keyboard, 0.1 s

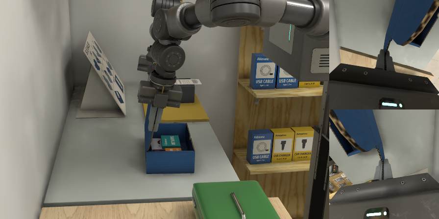R -43 471 1493, -17 98 -9, -99 -17 0, 2. L -26 470 1194, -18 98 8, 98 17 11, 2. Camera 1515, 0 33 94, 100 -1 0

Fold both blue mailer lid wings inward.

R> f1 s1 k1 e4 x2 L> w1 i1 q4 x2
